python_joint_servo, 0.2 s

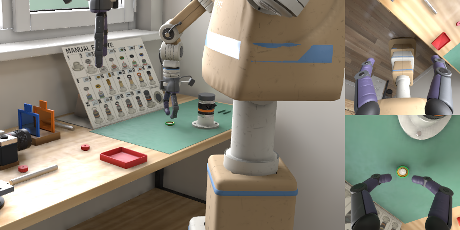R joints -5 82 -38 64 -47 10 -33, 155 -677 28, 0 0 -100, -23 97 0, 41, tips 0 -31 131, 0 27 130. L joints 124 -13 -104 79 -74 36 -87, 347 -13 351, 0 0 -100, 0 -100 0, 126, tips 0 75 146, 0 -74 147. Torso joints 574. Base. Camera 260 1179 546, -6 -96 -26, -100 5 3
right.servo_j([-0.092, 1.425, -0.655, 1.110, -0.818, 0.174, -0.582])
right.gripper.move(0.041)
right.move_thumb(0.000, -0.031, 0.131)
right.move_index(0.000, 0.027, 0.130)
left.servo_j([2.159, -0.232, -1.823, 1.372, -1.294, 0.627, -1.520])
left.gripper.move(0.126)
left.move_thumb(0.000, 0.075, 0.146)
left.move_index(0.000, -0.074, 0.147)
torso.move(0.574)
base.move(0.000, 0.000, 0.000)

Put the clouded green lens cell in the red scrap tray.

right.servo_j([-0.084, 1.416, -0.658, 1.099, -0.817, 0.174, -0.600])
right.move_thumb(0.000, -0.030, 0.130)
right.move_index(0.000, 0.029, 0.130)
left.servo_j([2.159, -0.233, -1.823, 1.372, -1.294, 0.628, -1.521])
